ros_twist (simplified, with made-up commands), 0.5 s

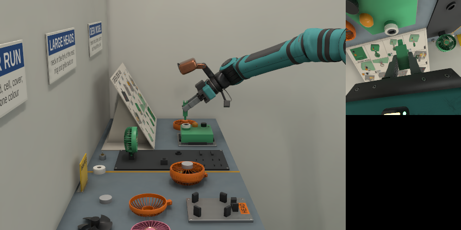R 818 -219 137, 67 41 -62, -52 85 0, 25. Base. Camera 77 1109 509, 50 -83 -26, -86 -52 1

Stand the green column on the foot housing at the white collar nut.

twist: {linear: {x: 0.002, y: -0.011, z: -0.018}, angular: {x: 0.00, y: 0.00, z: 0.00}}
gripper: {position: 0.000}
cmd_vel: {linear: {x: 0.000, y: 0.000}, angular: {z: 0.000}}
